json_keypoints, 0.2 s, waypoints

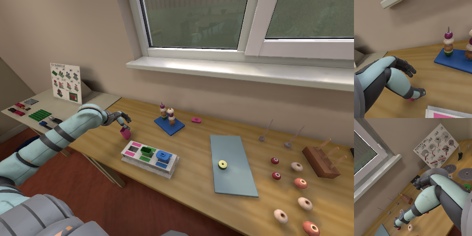R 339 -405 344, 64 72 -29, 64 -70 -31, 81, tips 13 -10 103, 18 89 104, 3 90 105. L 422 512 130, 26 -29 -92, -74 -67 0, 41, tips 13 -13 105, 18 -66 105, 4 -66 105. Base. Head 29 33. Camera 159 44 562, 62 41 -67, 48 -87 -8
{"right": {"points": [262.6, -491.3, 378.4, 306.4, -370.2, 359.4, 371.1, -440.5, 327.8], "thumb": [12.6, -10.3, 103.3], "index": [17.8, 89.0, 104.3], "middle": [3.4, 89.6, 105.3]}, "left": {"points": [390.9, 546.8, 240.1, 399.6, 491.4, 129.7, 444.7, 532.3, 129.5], "thumb": [12.6, -12.6, 104.5], "index": [17.6, -66.4, 105.3], "middle": [3.8, -65.9, 105.4]}, "base": [0.0, 0.0, 0.000], "head": [0.511, 0.583]}

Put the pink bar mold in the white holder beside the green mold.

{"right": {"points": [263.2, -491.5, 377.5, 307.1, -370.5, 358.5, 371.8, -440.7, 327.0]}, "left": {"points": [374.6, 551.8, 234.8, 397.2, 494.2, 127.5, 435.9, 541.5, 127.7], "thumb": [12.6, -11.9, 104.5], "index": [17.6, -66.6, 105.3], "middle": [3.8, -65.3, 105.4]}, "base": [0.5, 1.1, 0.000]}
